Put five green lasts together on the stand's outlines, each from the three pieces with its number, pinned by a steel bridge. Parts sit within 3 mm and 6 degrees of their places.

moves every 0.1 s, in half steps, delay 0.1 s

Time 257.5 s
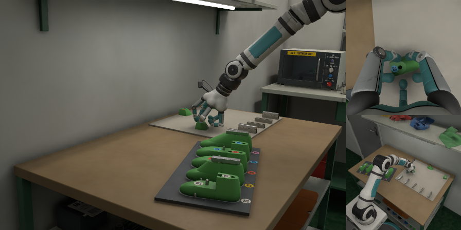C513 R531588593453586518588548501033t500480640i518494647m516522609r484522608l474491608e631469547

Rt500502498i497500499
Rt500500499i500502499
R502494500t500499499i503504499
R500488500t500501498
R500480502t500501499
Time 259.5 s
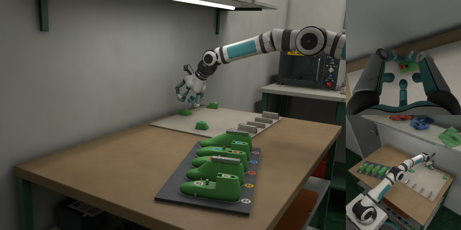C513 R514579649455582536583553484032t500481641i518495647m516522609r484522608l474491608e623506567

R502498500t500501499
Rt500501499
Rt500500499
Rt500499500
Rt500499501
Rt500499502
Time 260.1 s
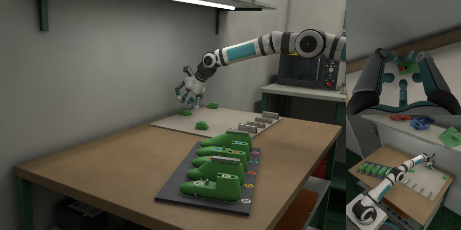C513 R514580649455582536583553484031t500483639i518495647m516522609r484522608l474491608e623507568

hold
Rt500501498
Rt500500499
Rt500501499
Rt500501499
Rt500501500
R502502500500498502500t500500501
R502508502498496502500t500499502
R502518504498492502500t500498502
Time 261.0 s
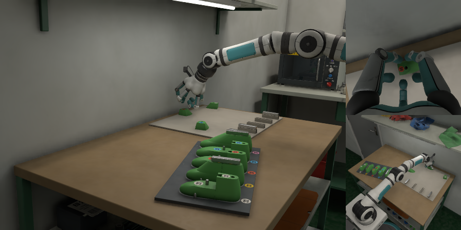C513 R514580649454581536583554485031t500483640i518495647m516522609r484522608l474491608e623507568

R502524504496490502500t500499501
R504526502498492502500t500500499
R504524500t500500499
R504518500t500500499
R502512500t500501499
